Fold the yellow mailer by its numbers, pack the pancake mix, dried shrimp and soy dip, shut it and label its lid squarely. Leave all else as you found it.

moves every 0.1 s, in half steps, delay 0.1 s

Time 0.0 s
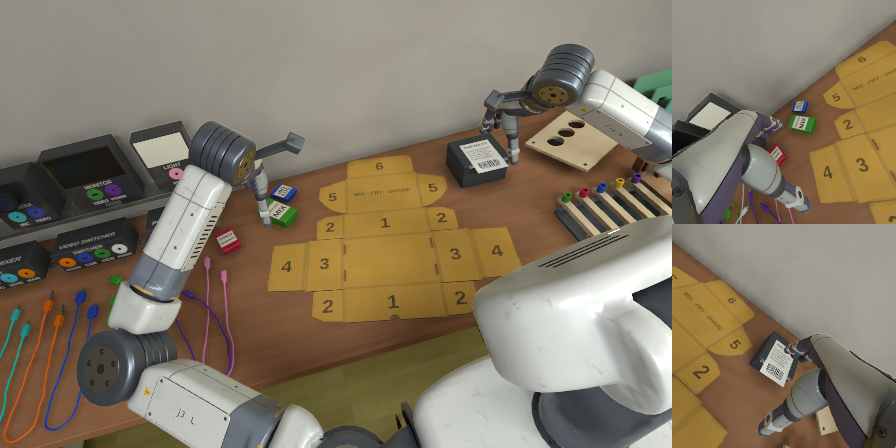C547 R564636420500600499476501597096t515488623i521606624m504606625r487607622l472604602e637629369 L443628386500600500524500403096t515512623i521394624m504394625r487393622l472396602e407624305

hold
R500494500 L500494500
R500482500e500482500 L500482500e500482500
R500464500e500464500 L500464500e501464502
R500450500e498452501 L500450500e501452502
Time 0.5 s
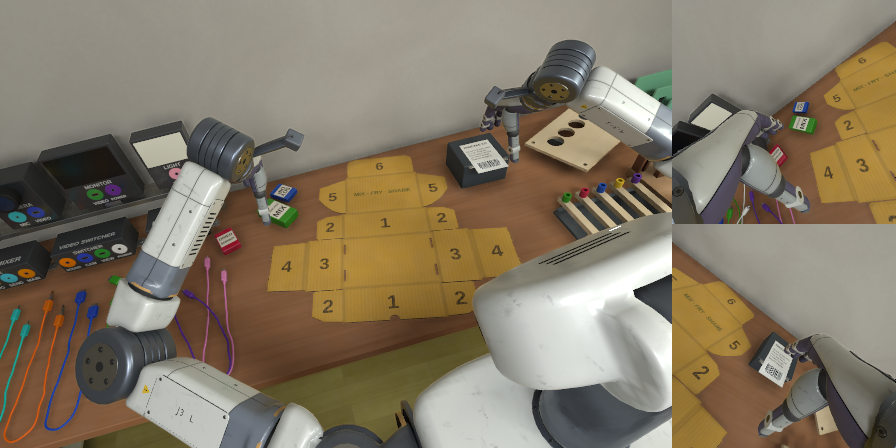C547 R564632421500600499476501597096t515488623i521606624m504606625r487607622l472604602e636625369 L443625386500600500524500403096t515512623i521394624m504394625r487393622l472396602e407620305

R499448498e498454501 L502448499e501454502
R500458500e498460501 L500458500e501460502
R500464500e500464500 L500464500e500464500
R500468500e502466499 L500468500e499466498
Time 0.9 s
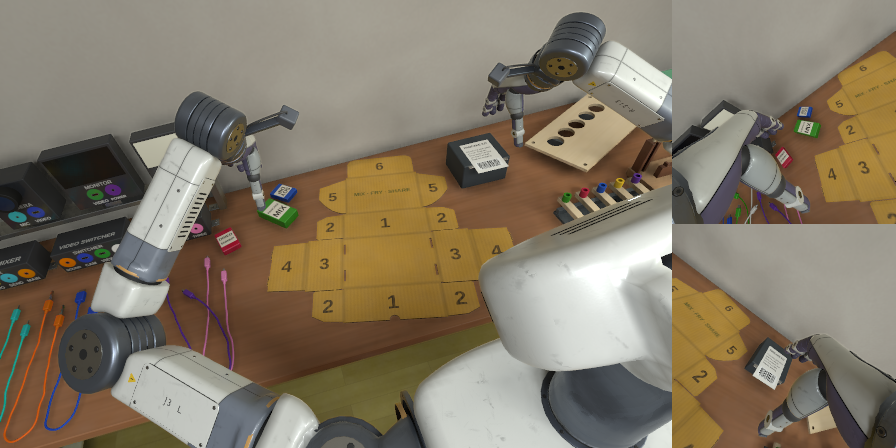C547 R564624420500600499476501597096t515488623i521606624m504606625r487607622l472604602e636619369 L443616386500600500524500403096t515512623i521394624m504394625r487393622l472396602e407613306

R500476500e503470498 L500476500e497468495
hold
hold
hold
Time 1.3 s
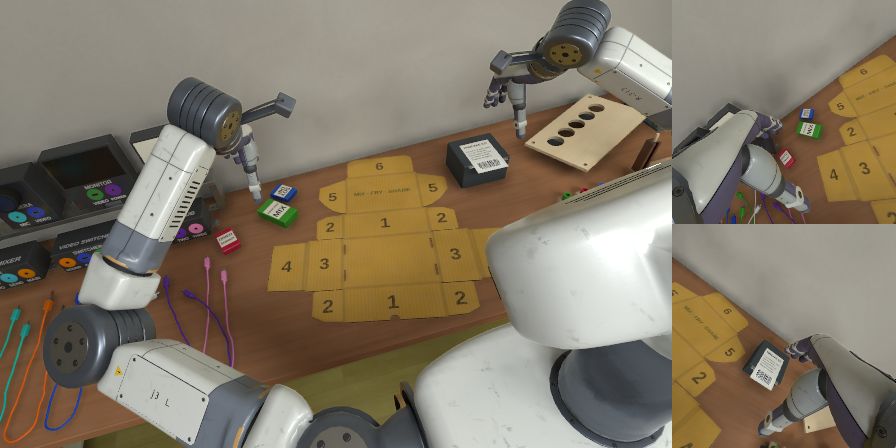C547 R564620420500600499476501597096t515488623i521606624m504606625r487607622l472604602e637613369 L443613386500600500524500403096t515512623i521394624m504394625r487393622l472396602e407607305

hold
hold
B499500499
B491500493
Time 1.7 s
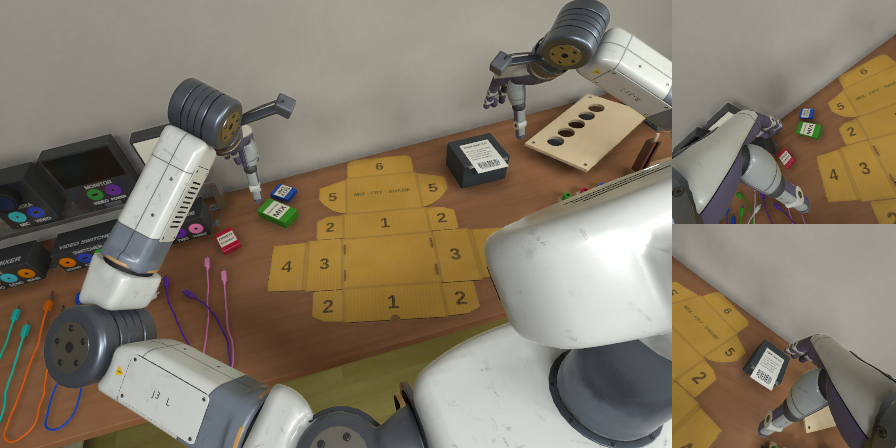C547 R564620420500600499476501597096t515488623i521606624m504606625r487607622l472604602e637613369 L443613386500600500524500403096t515512623i521394624m504394625r487393622l472396602e407608305

B476500482
B460500470
B451499463
B449497461
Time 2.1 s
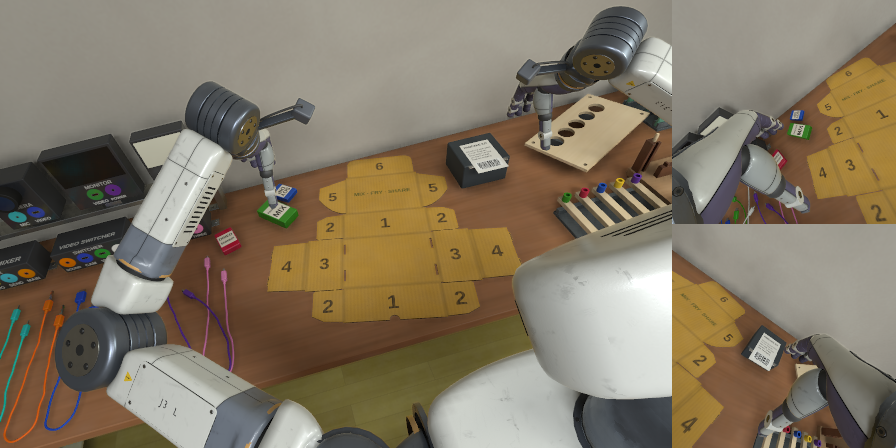C547 R576620408500600499482501598096t515488623i521606624m504606625r487607622l472604602e643613356 L453613382500600499518499402096t515512623i521394624m504394625r487393622l472396602e411608303

B457496466
B470497476
B487499489
hold
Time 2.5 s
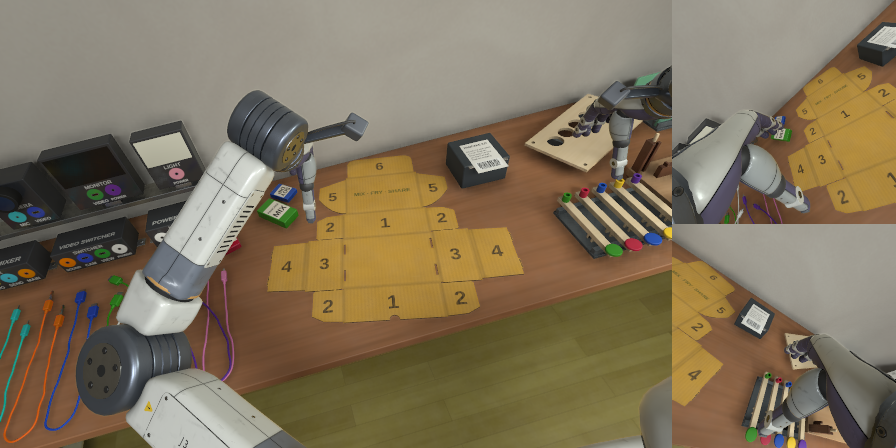C547 R595620387500600500491500600096t515488623i521606624m504606625r487607622l472604602e658613327 L470612371500600500509500400096t515512623i521394624m504394625r487393622l472396602e421608298

hold
hold
hold
hold
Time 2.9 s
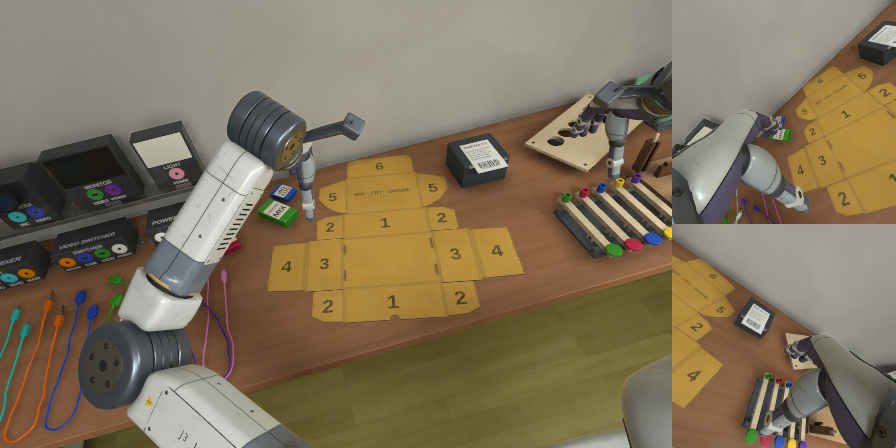C547 R594620389500600499491501600096t515488623i521606624m504606625r487607622l472604602e658613326 L469613373500600500509500400096t515512623i521394624m504394625r487393622l472396602e421608298

hold
hold
hold
hold
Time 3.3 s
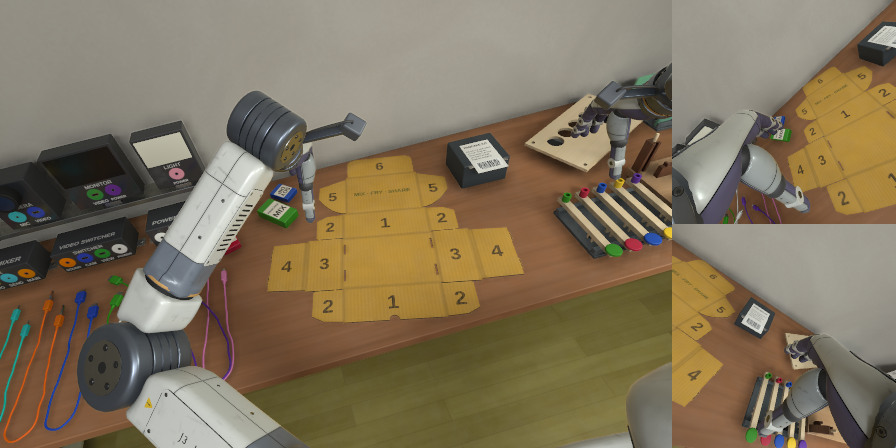C547 R594620388500600499491501600096t515488623i521606624m504606625r487607622l472604602e658613326 L469613373500600500509500400096t515512623i521394624m504394625r487393622l472396602e421608298

hold
hold
Li499500500m500505500r500501500
Li497500500m500529496r500518501l500505503
Li496500500m501553477r500547490l503533506
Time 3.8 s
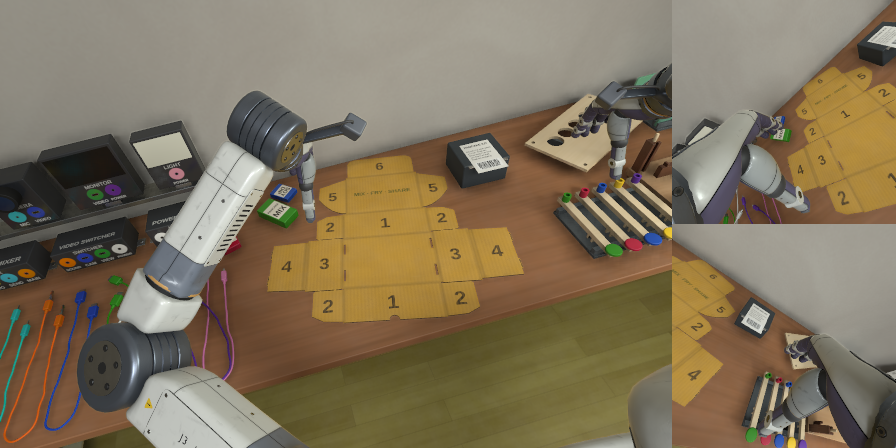C547 R594620388500600499491501600096t515488623i521606624m504606625r487607622l472604602e658613326 L469613373500600500509500400096t515512623i521394624m504395625r487393622l472396602e421608298

Li496500500m502551460r502561461l507560489
Li497500500m502529457r503542450l507555459
Lm501509473r502516460l502527455
Lm500501490r501502482l500503473
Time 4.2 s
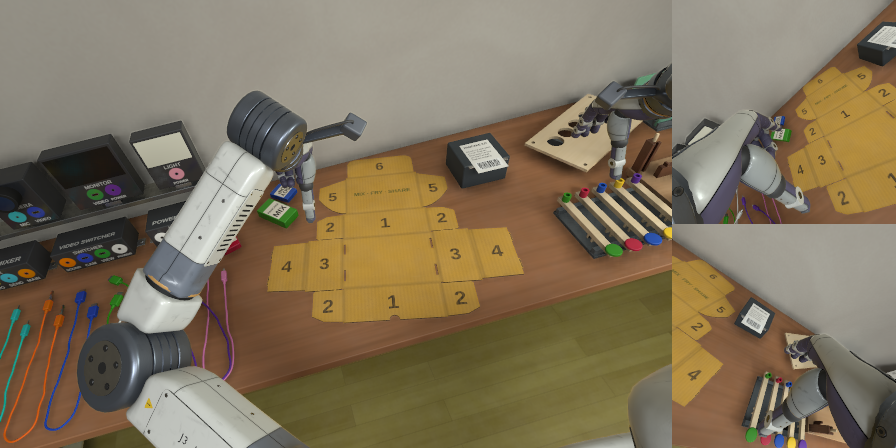C547 R594620388500600499491501600096t515488623i521606624m504606625r487607622l472604602e658613326 L469613373500600500509500400072t515512623i516395624m506455586r489458585l478458589e421608298

Lm500500497l501499493
Lr500500498l501500496
Ri499500500m500495500r500499500 Ll501500498
Ri497500500m500471496r500482501l500495503 Ll500500498
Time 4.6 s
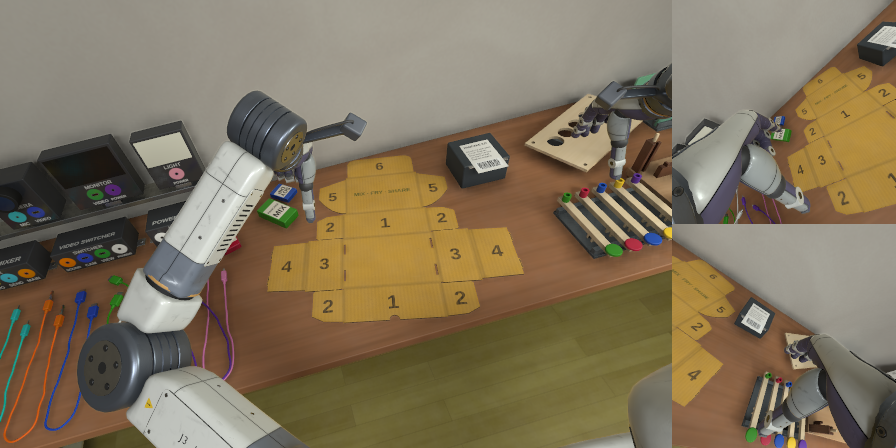C547 R594620388500600499491501600096t515488623i521606624m504606625r487607622l472604602e658613326 L469613373500600500509500400071t515512623i515396624m506456575r490460567l479461562e421608298

Ri496500500m501447477r501452490l503467506
Ri495500500m502449460r502439461l507440489 Ll500500499
Rm502471457r502459450l507445459
Rm501491473r501485464l502474455
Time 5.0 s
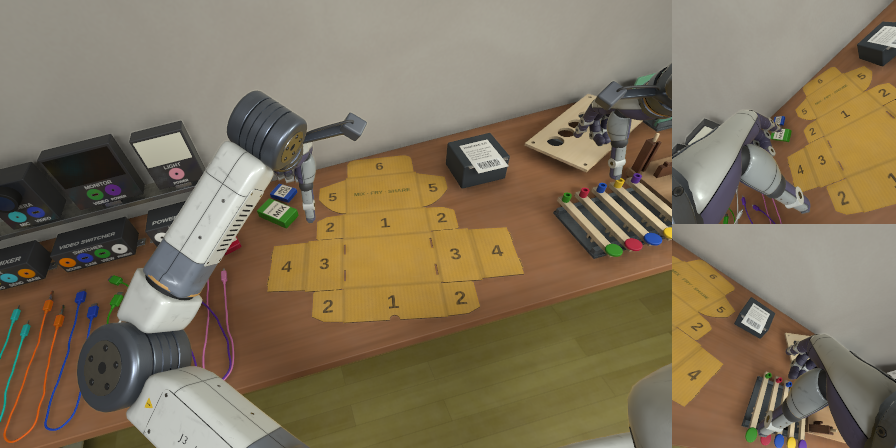C547 R594620388500600499491501600076t515488623i517605624m505553602r488555607l476566607e658613326 L469613373500600500509500400071t515512623i515396624m506456575r490460567l479461560e421608298

Rm500499490r501498482l501496472
Rm500500497l500501493
Rr500500498l501500498
R500502500r500500498l500500498
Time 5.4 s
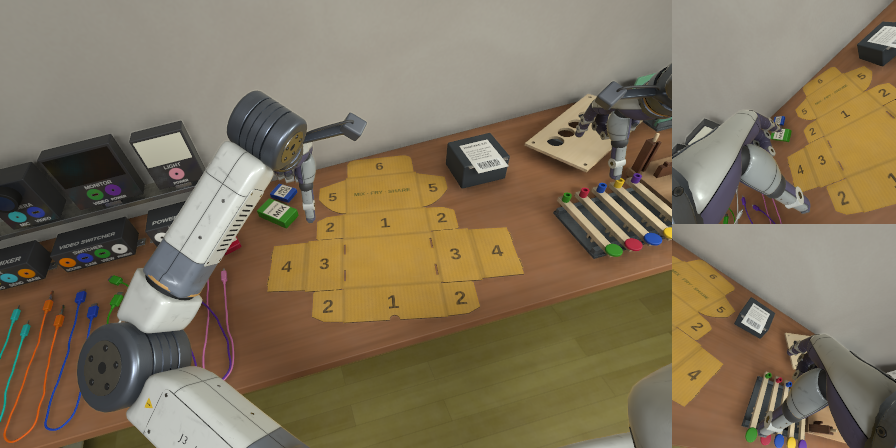C547 R594620388500600499491501600072t515488623i515605624m506544575r490540568l479539562e658613326 L469613373500600500509500400071t515512623i515396624m506456575r490460567l479461560e421608298

R498506501499500503500
R494518506495502508500
R492530510492504513500
R488544515489506517500e500514500
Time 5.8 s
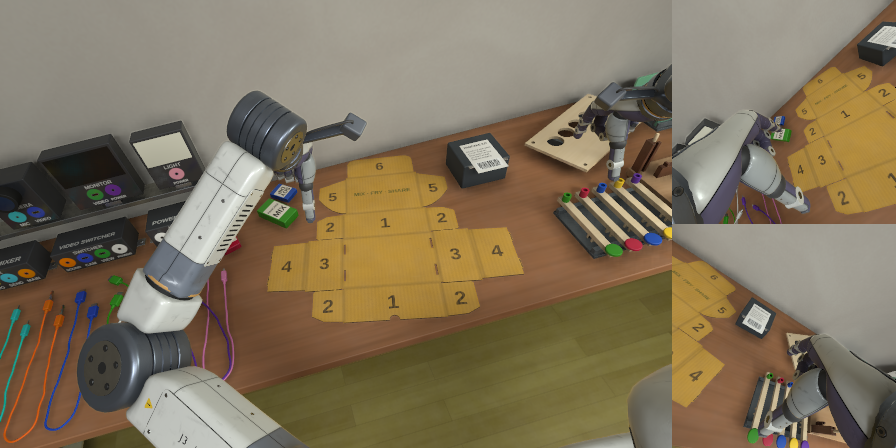C547 R593621388498600498491502600072t515488623i515605624m506544575r490540566l478539560e658614326 L469613373500600500509500400071t515512623i515396624m506456575r490460567l479461560e421608298

R484556515485508522500e504520495 Le499502498
R479568516483512528500e502524496
R470574517480514535500e505532492
R461578514476518540500e501534494
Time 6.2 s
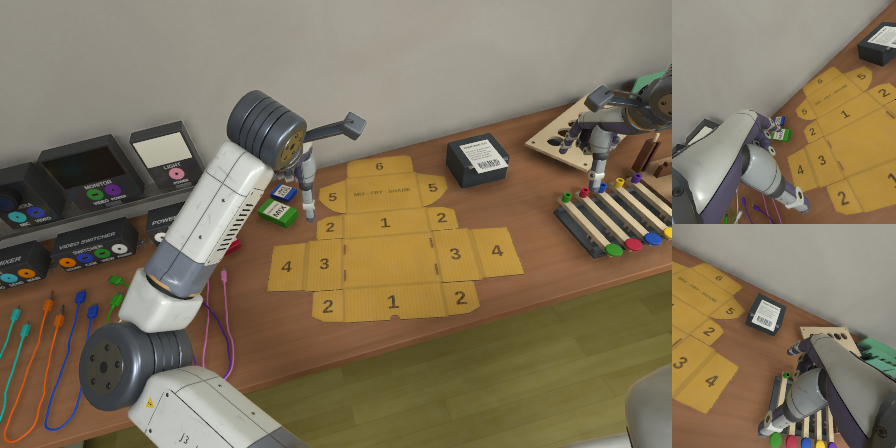C547 R589634391480597487497512599072t515488623i515605624m506544575r490540566l478539560e658620325 L469613373500600500509500400071t515512623i515396624m506456575r490460567l479461560e421608298

R445570507471520547500e499532496
R427556498468524554500e499528496
R411534489466526561500e494520502
R398508479462528563500e492516503
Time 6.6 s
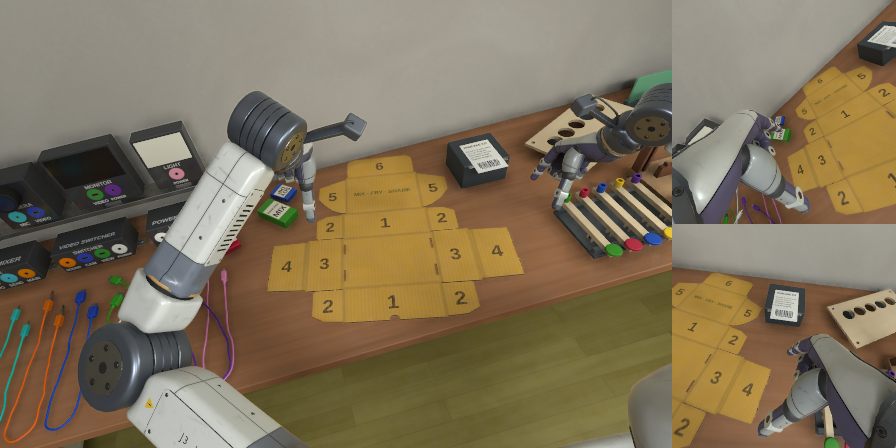C547 R578645392451584476504529595072t515488623i515605624m506544575r490540566l478539560e658625325 L469613373500600500509500400071t515512623i515396624m506456575r490460567l479461560e421608298

R390488471454528566500e488508508
R388470468448530567500e484500513
R390458467439530568500e484500513
R395450468431532567500e481498515
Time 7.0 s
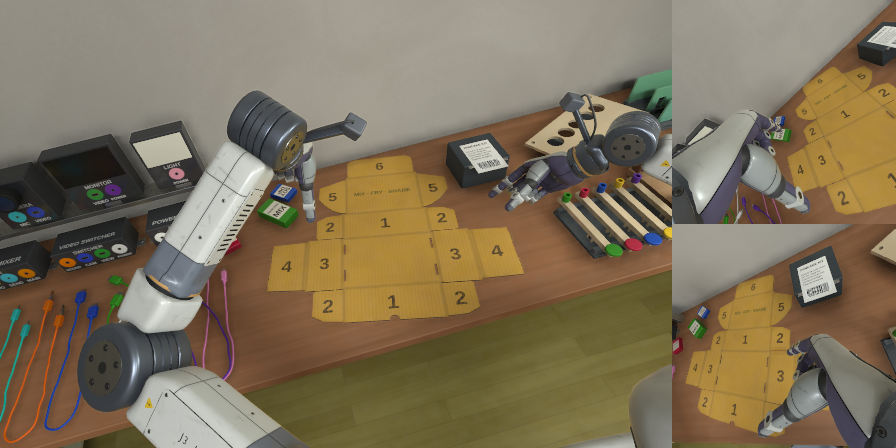C547 R555643387416545470502559581072t515488623i515605624m506544575r490540566l478539560e656626326 L469613373500600500509500400071t515512623i515396624m506456575r490460567l479461560e421608298

R405446471423532565500e478498517
R412446479411534565500e479496516
R422450487400534563500e478502514
R436458497394534557500e478498514
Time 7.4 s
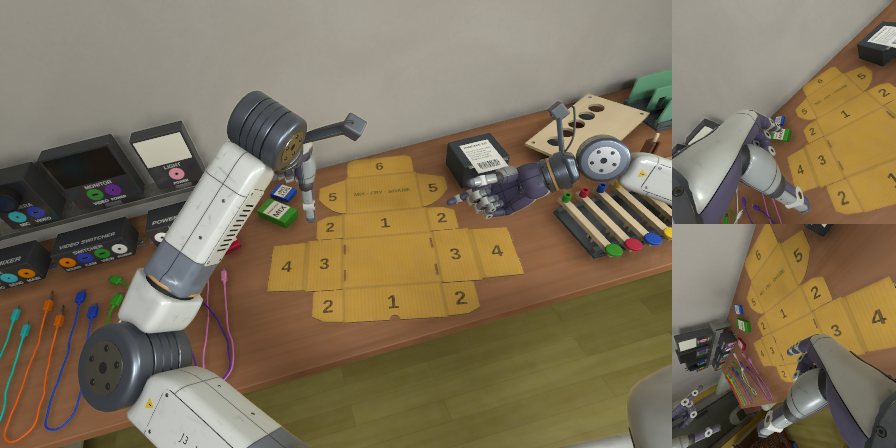C547 R535630382402489483482589542072t515488623i515605624m506544575r490540566l478539560e652626330 L469613373500600500509500400071t515512623i515396624m506456575r490460567l479461560e421608298

R446472505387534554500e478498514
R453484512381534552500e478496514
R459498515378534547500e478492514
R466512510374532542500e481478515
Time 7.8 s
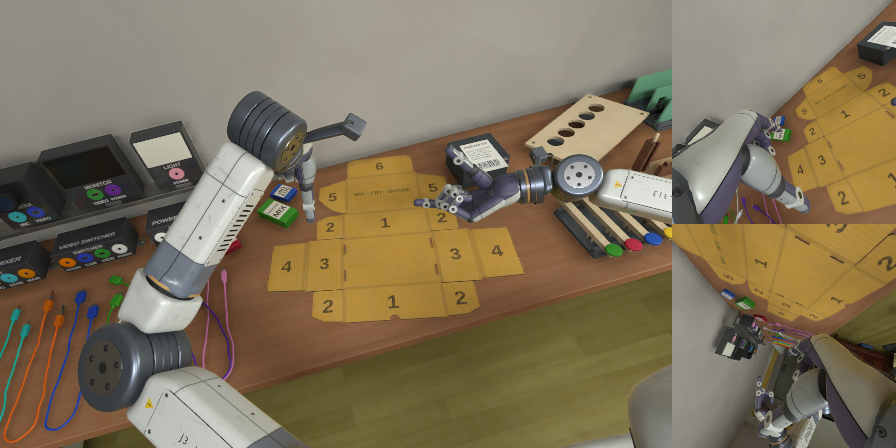C547 R523623385415457531450584479072t515488623i515605624m506544575r490540566l478539560e647625333 L469613373500600500509500400071t515512623i515396624m506456575r490460567l479461560e421608298

R471526503374532537500
R477534498375532532500
R486536500377538531500
R498532516380548536500
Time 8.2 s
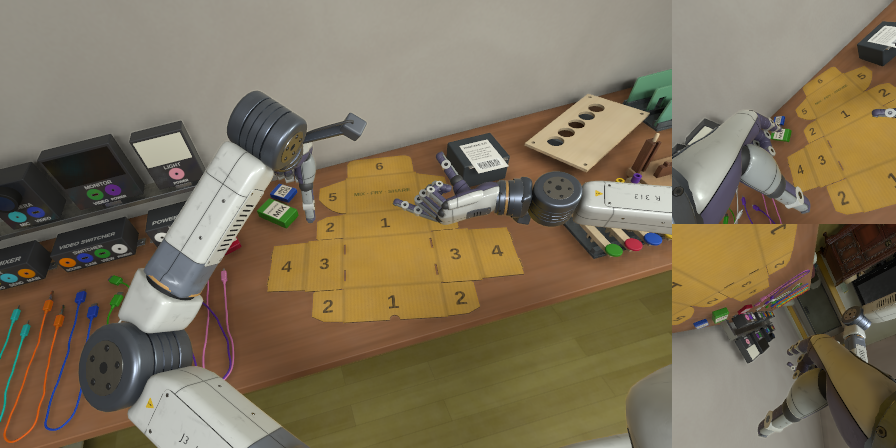C547 R518629388440492579421521442072t515488623i515605624m506544575r490540566l478539560e642617336 L469613373500600500509500400071t515512623i515396624m506456575r490460567l479461560e421608298

R511516543393560541500e480480510
R524498566411568544500e476500511
R535486580429572544500
R545492580438572541500
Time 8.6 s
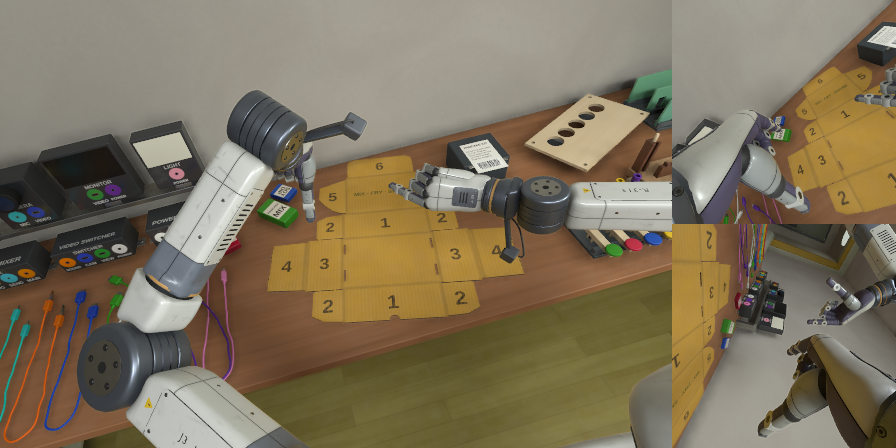C547 R521633396467536587407471477072t515488623i515605624m506544575r490540566l478539560e638615338 L469612373500600500509500400071t515512623i515396624m506456575r490460567l479461560e421608298

R554496575441572538500e474538508
R560508559443568537500e473542506
R562522543442564536500e476542504
R560532530443558530500e478536503
